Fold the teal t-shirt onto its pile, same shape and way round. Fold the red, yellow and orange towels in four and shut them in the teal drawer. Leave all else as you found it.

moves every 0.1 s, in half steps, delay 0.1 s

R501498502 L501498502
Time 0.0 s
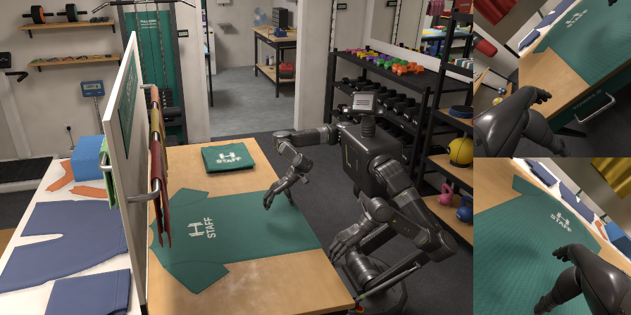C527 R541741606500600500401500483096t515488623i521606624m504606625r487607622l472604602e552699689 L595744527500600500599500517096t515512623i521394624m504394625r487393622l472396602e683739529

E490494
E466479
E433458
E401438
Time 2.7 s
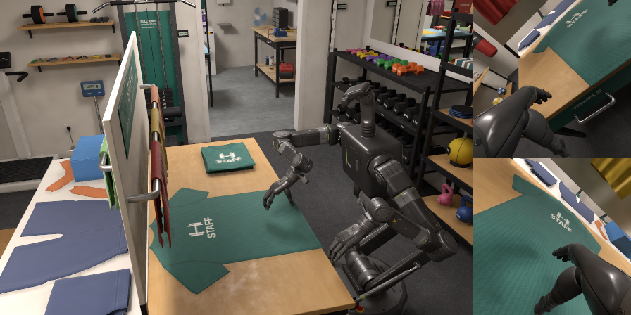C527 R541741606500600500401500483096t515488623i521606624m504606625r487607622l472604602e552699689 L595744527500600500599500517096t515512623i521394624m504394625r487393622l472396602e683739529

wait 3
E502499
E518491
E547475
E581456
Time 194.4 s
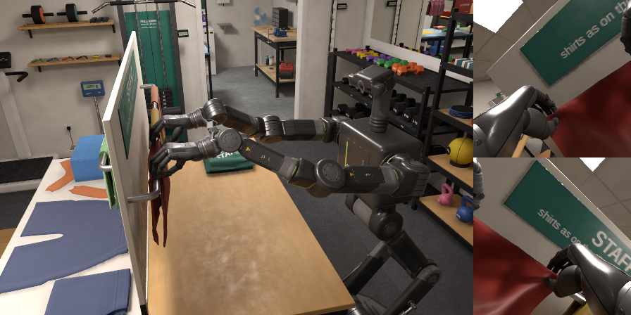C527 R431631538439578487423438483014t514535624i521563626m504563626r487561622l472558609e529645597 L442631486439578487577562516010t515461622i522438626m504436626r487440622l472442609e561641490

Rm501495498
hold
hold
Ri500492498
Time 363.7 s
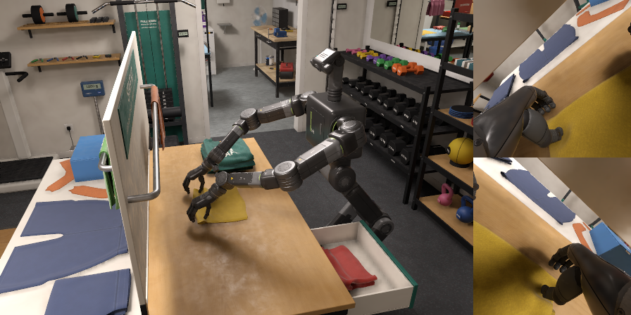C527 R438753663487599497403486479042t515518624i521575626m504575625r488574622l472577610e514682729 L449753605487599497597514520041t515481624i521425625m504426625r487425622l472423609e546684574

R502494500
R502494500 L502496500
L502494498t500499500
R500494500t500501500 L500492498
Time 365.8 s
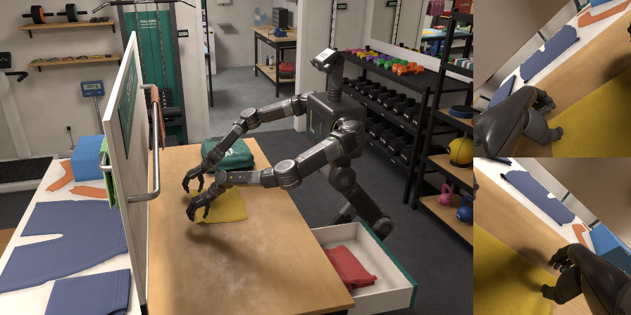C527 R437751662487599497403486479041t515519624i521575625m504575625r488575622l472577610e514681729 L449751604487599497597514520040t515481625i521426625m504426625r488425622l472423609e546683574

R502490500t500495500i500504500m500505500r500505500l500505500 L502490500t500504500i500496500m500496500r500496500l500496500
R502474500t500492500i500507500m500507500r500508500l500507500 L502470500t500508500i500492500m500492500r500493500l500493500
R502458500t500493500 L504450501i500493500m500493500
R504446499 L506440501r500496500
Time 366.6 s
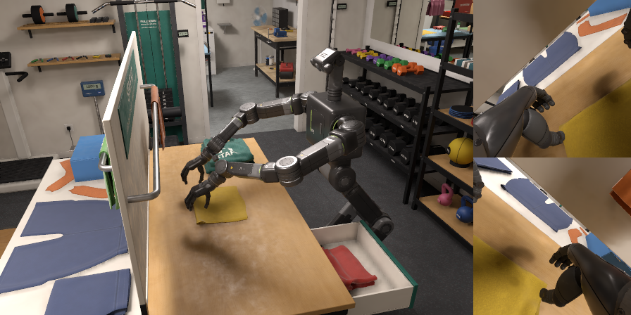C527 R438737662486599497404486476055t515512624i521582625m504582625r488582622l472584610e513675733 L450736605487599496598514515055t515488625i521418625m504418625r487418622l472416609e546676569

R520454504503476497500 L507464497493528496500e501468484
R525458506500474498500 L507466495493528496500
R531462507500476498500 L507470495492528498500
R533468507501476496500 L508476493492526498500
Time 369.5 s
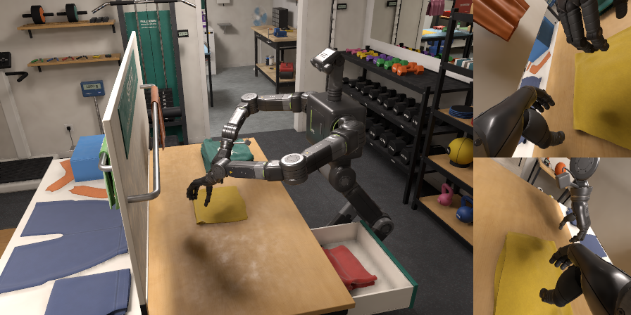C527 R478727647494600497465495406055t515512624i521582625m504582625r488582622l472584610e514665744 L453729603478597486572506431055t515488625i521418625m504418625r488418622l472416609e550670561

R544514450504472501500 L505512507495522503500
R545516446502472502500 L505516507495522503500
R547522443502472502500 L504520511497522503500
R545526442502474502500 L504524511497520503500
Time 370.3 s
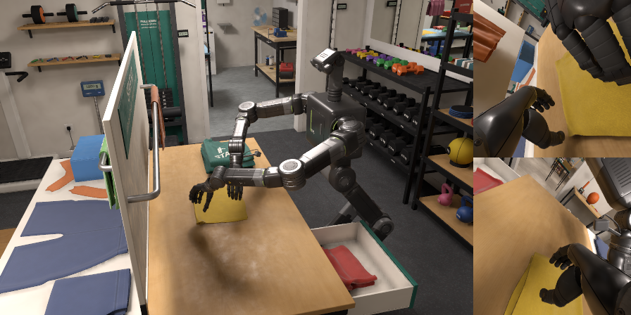C527 R496737624492600499504499400055t515512624i521582625m504582625r488582622l472584610e510671724 L453739607470595488546504411055t515488625i521418625m504418625r488418622l472416609e549679566

R516536475502484502500 L503532505500512502500
R508534483500488502500 L502530502500506502500
R504536491500494500500 L502530500
R503534495 L502530502
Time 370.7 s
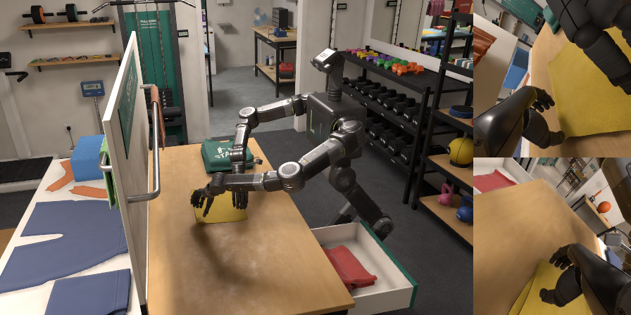C527 R499744618491600499516500401055t515512624i521582625m504582625r488582622l472584610e511677716 L453746607467594490538503407055t515488625i521418625m504418625r488418622l472416609e548684569

R503522497 L502518502
L502504502
hold
hold
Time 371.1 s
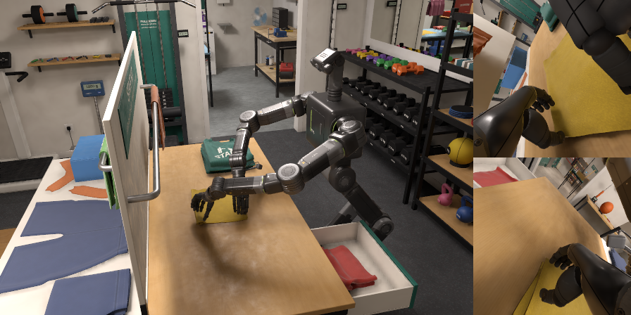C527 R499750617492600499517500402055t515512624i521582625m504582625r488582622l472584610e512680714 L453750608467594490538503407055t515488625i521418625m504418625r488418622l472416609e548686571

hold
hold
R500498502
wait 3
R501502504 L502500500
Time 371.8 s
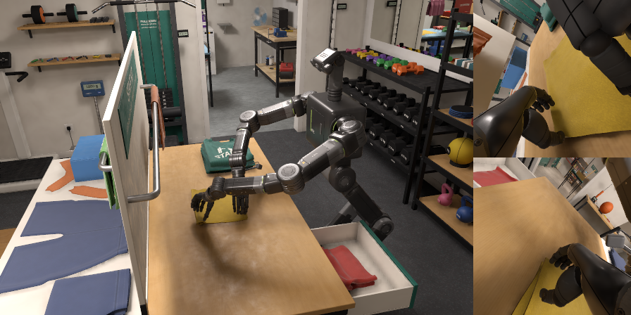C527 R499750617492600499517500402055t515512624i521582625m504582625r488582622l472584610e512680714 L453750608467594490538503407055t515488625i521418625m504418625r488418622l472416609e548686571

R501506504 L502504502
R499510504 L501510504
R499510504 L501512504
R501512506 L500512502
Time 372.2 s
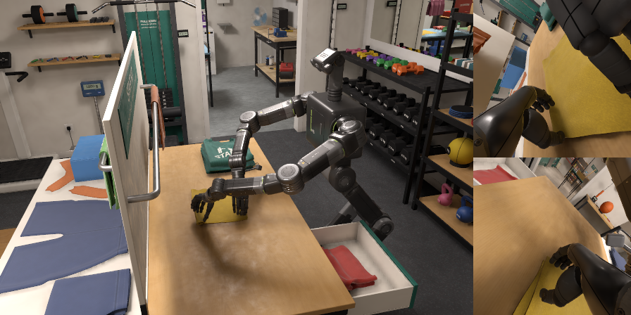C527 R499751618492600499517500401055t515512624i521582625m504582625r488582622l472584610e513681714 L453752608467594490538503407055t515488625i521418625m504418625r488418622l472416609e548687572

R501512506 L500510502
R501510504 L502508502
R499506504 L502508502
R500504502
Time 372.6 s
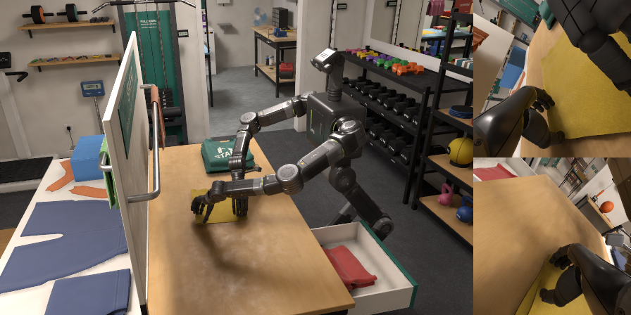C527 R498754618492600499517500401055t515512624i521582625m504582625r488582622l472584610e513683715 L453754608467594490538504408055t515488625i521418625m504418625r488418622l472416609e548688573

hold
Rm501500500
hold
Ri501500500 Lt500499499
Rt500505500i500495500m500495500r500495500l500497500 Lt500494499i500505500m500505500r500505500l500505500
Lt500494500
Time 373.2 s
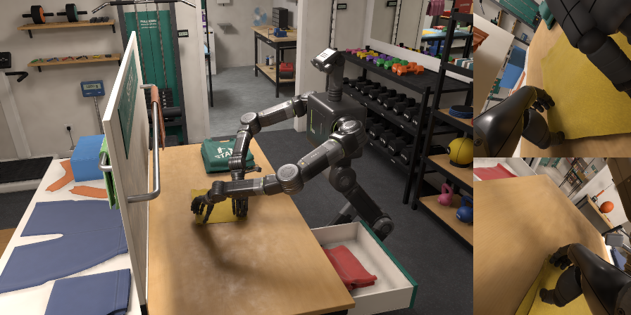C527 R498754618492600499517500402055t515512624i521582625m504582625r488582622l472584610e513683714 L453754608467594490538504408055t515488624i521419625m504419625r488418622l472416609e548689574

Ri500495500r500495500l500497500 Lt500495500m500505500r500505500
Rt500505500i500495500m500495500r500495500l500497500 Lt500496500i500505500m500505500r500505500l500505500
Ri500495500m500495500r500495500l500497500 Lt501496500m500505500r500505500l500505500
Rt500504500i500495500m500495500r500495500l500497500 Li500505500m500505500r500505500l500505500
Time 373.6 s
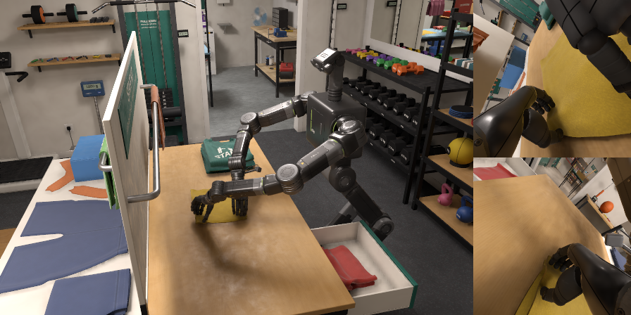C527 R498754618492600499517500401046t515516624i521576625m504576625r488576622l472579610e513683714 L453754609467594490538504407044t514483624i520423625m504425625r488425622l472423609e548689574

Rt500504500i500495500m500495500r500495500l500497500 Lt501496500m500505500r500505500l500505500
Rt500505500i500495500m500495500r500495500l500497500 Lt500496500i501505500m500505500r500505500l500505500
Ri500495500m500495500r500495500l500497500 Lt500496500m500505500r500505500l500505500
Rt500505500i500495500m500495500r500495500l500497500 Lt500496500i501505500m500505500r500505500l500505500
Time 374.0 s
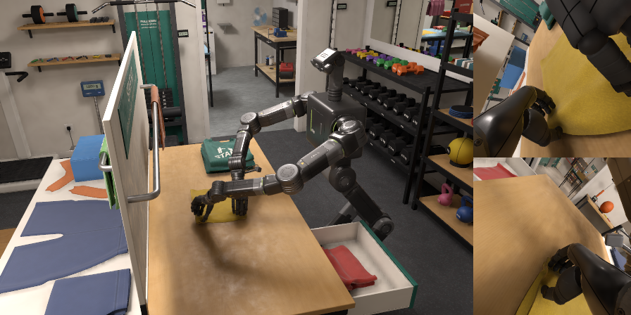C527 R498754618491600499517500401037t515518624i521571626m504570625r488569622l472576610e513683714 L453754609467594491538504407036t515479624i521425625m504431625r488431622l472429609e548689574

Rt500505500i500495500m500495500r500495500l500496500 Lt500496500i500505500m500505500r500505500l500505500
Rt500506500i500494500m500495500r500495500l500496500 Lt500496500i500505500m500505500r500505500l501506500
Rt500506500i500494500m500495500r500495500l501496500 Lt500496500i500505500m500505500r500505500l501506500
Rt500506500i500494500m500495500r500495500l501495500 Lt500495500i500506500m500505500r500505500l500506500
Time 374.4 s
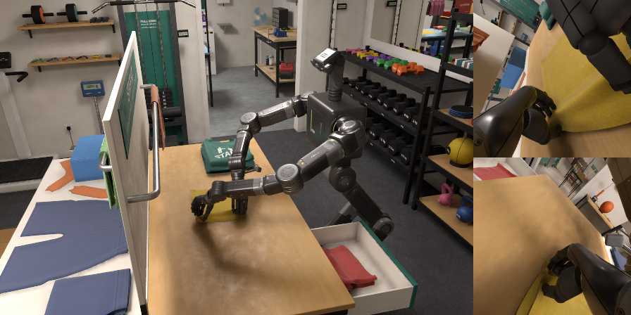C527 R498754618491600499517500401028t514522625i521565626m504564625r488563622l472571610e513683714 L453754609467594491538504408028t515475624i521428626m504437625r488437622l472436609e548689574

Rt501507500i500494500m500495500r500495500l500494500 Lt500495500i500506500m500505500r500505500l500505500
Rt501507500i500494500m500495500r500495500 Lt500495500i500507500m500505500r500505500l500505500
R502504502t501508500i500493500m500494500r500495500l500494499 Lt500495500i500507500m500506500r500505500l500506500
Rt501509499i500492499m500494499r500495500l500494499 Lt500495500i500508500m500506500r500505500l500506500
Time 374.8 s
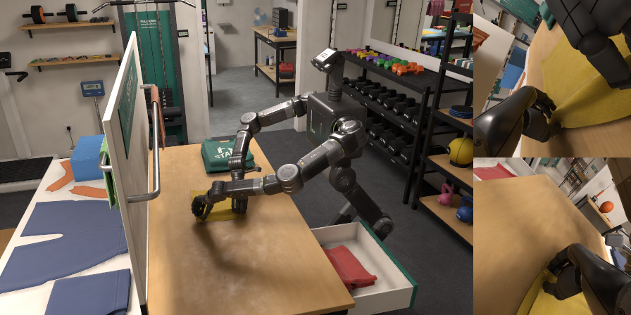C527 R498754618491600499517500401018t515526625i521559626m504559626r488557622l472565610e513683714 L453754609467594491538504408019t515471625i521432626m504442626r488443622l472443609e548689574

Rt500509499i500491499m500494499r500495500l500494500 Lt500494500i500509499m500506499r500505500l500506500
Rt500510499i500491498m500494499r500495500l500495500 Lt501493500i501504499m500507499r500505500l500505500
Rt500504499i500496499m500494500r500494500l500495500 Lt501492500m500507499r500506500
Rm500494500r500495500l501495500 Lt501496499m500508499
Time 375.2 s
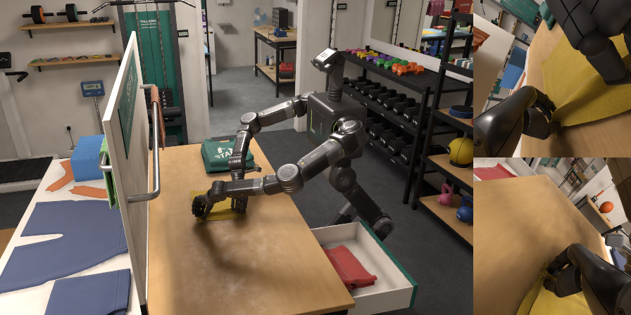C527 R498754618491600498517500402010t514530626i521554627m504555626r488551622l472558609e513683714 L453754609467594491538504408013t514469626i521437626m504446627r487449622l472450610e548689574

Rm500493499l500495500 Lt501487496i500509498m501505497r500501500l501499500
Rt501513497i499493498m500496498r500498499l500493500 Lt503473490i499517495m501509495l501499500
Rt503527492i499486495m500494496l500495500 Lt505462483i499522492m501511493r500499500
Rt505538484i498480491m501491494 Lt506461481i499521492m501513493
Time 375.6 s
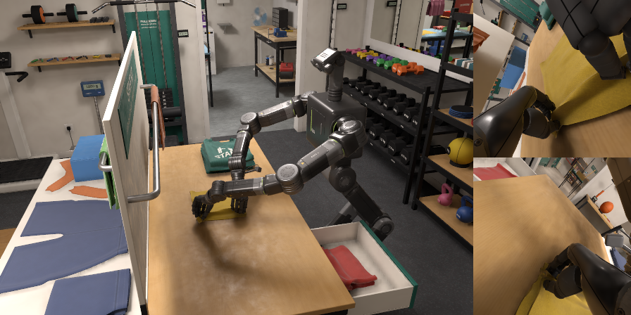C527 R498754618491600498517500402009t514530625i521554626m504552627r487548622l472551609e513683714 L453754608467594490538504408006t514465625i521442625m504447627r487451622l473450610e548688574

Rt506540482i498478490m501489494
Rm501488494
Lr500501500l500501500
Rt506538482i498478490 Lm501514493
Rt506539482m503487494
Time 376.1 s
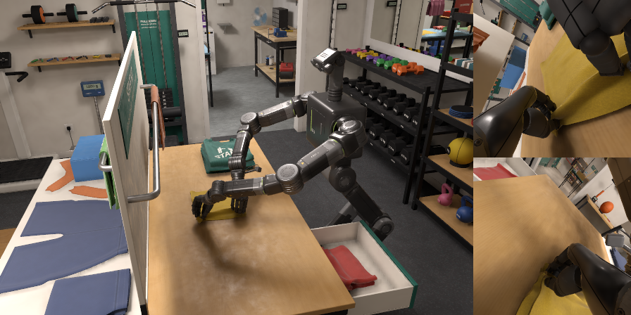C527 R498754618491600498517500402004t514534625i521552626m502553626r487549622l472549609e513683714 L453754608467594490538504408004t514464625i523444625m503447627r487452622l473450610e548688574

Ri498477489
Rt506539481m502486493 Lt505462481r500501500
hold
hold
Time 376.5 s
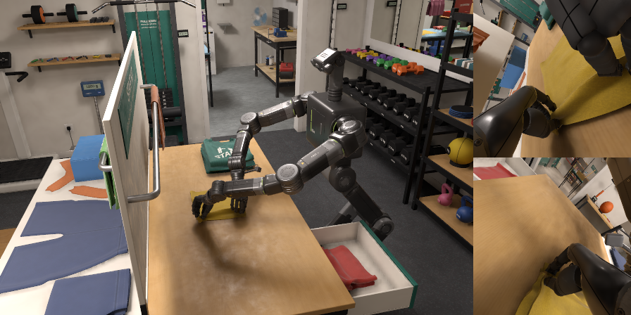C527 R498754618491600498517500402004t515534625i521552626m508553627r487549622l472549609e513683714 L453754608467594490538504408004t514464625i523444625m501448626r487453622l473451610e548688574

hold
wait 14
R505496505 L504498501e494490499
R505488507 L503490503e495486497
R502480509 L501480504e497486495
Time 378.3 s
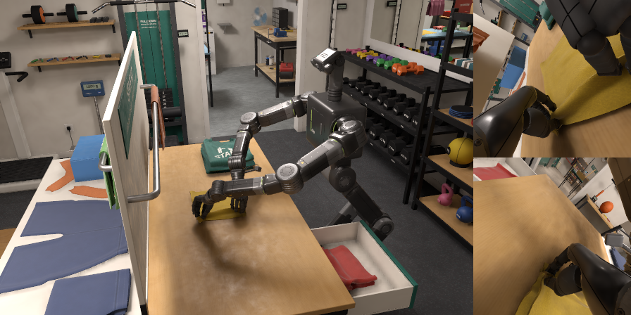C527 R498753619491600499517500401004t515534625i522552626m509553627r487549622l472549609e513683715 L453753608467594490538504408004t515464625i523443625m501447626r487453622l473451610e548688574

R503472507 L501470506
R502466509e492476508 L501464506
R502462509 L500462508
R500462508 L500462508
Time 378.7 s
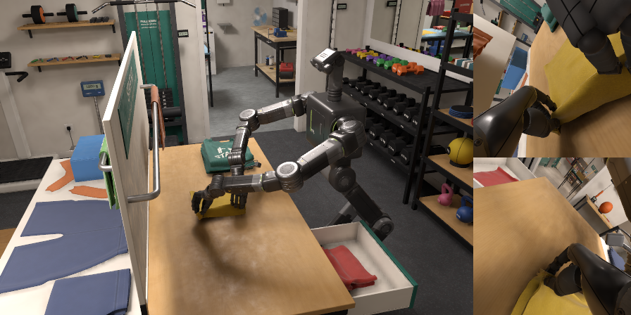C527 R498748620491600499517500401004t515534625i522552626m509553627r487549622l472549609e512679717 L452748610467594490538503408003t515463625i524443625m501447626r487453622l473451610e547684572

R501464506 L500462508
R500466508 L501464506
R502468509 L501470506
R501472506 L501472506
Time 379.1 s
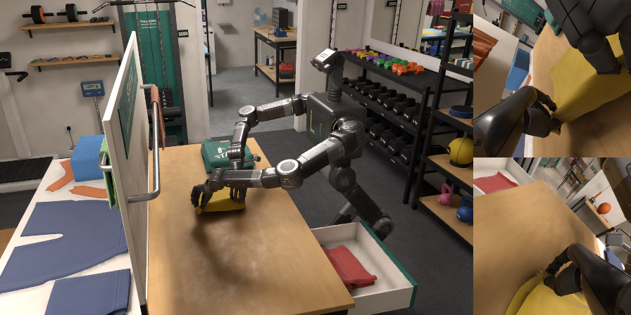C527 R498741622492600499517500401004t515534625i522552626m509553627r487549622l472549609e511675719 L452741611467594490538503407003t515463625i524443625m501447626r487453622l473451610e547681570

R501478504 L501478506
L502486502
R502494502
hold
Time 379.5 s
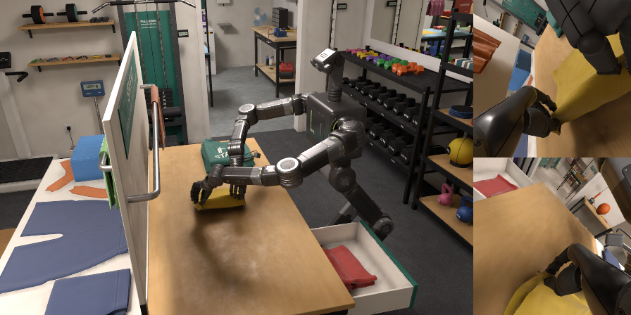C527 R497737622492600499517500402004t515534625i522552626m509553627r487549622l472549609e510673720 L452737612467594490538503407003t515463625i524443625m501447626r487453622l473451610e547679569

hold
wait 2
R503486505 L500486508
R502472511 L499474514
R501464515 L500466516
